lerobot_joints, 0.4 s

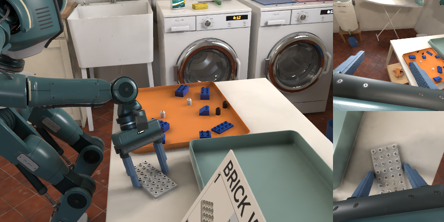R joints 35 74 -49 98 -131 73 81, 453 -517 15, 25 -35 -90, -82 -58 0, 73. L joints 5 97 25 131 -93 54 30, 442 282 379, 82 -29 -50, -35 -93 -4, 110. Torso joints 342. Base. Camera 494 -1158 510, 1 89 -46, 100 -3 -5
{"right_j1.pos": 35.1, "right_j2.pos": 74.4, "right_j3.pos": -49.2, "right_j4.pos": 97.5, "right_j5.pos": -130.5, "right_j6.pos": 73.2, "right_j7.pos": 80.6, "right_grip.pos": 66, "left_j1.pos": 5.3, "left_j2.pos": 96.7, "left_j3.pos": 25.2, "left_j4.pos": 131.4, "left_j5.pos": -93.3, "left_j6.pos": 54.1, "left_j7.pos": 30.0, "left_grip.pos": 100, "t1.pos": 342.1, "forward.pos": 0.0, "left.pos": 0.0, "turn_left.pos": 0.0}

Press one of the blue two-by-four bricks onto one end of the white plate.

{"right_j1.pos": 38.6, "right_j2.pos": 76.0, "right_j3.pos": -46.9, "right_j4.pos": 104.2, "right_j5.pos": -127.5, "right_j6.pos": 77.9, "right_j7.pos": 75.1, "right_grip.pos": 45, "left_j1.pos": 5.2, "left_j2.pos": 96.7, "left_j3.pos": 25.2, "left_j4.pos": 131.4, "left_j5.pos": -93.3, "left_j6.pos": 54.1, "left_j7.pos": 30.1, "left_grip.pos": 100, "t1.pos": 342.1, "forward.pos": -0.3, "left.pos": -0.2, "turn_left.pos": 0.0}
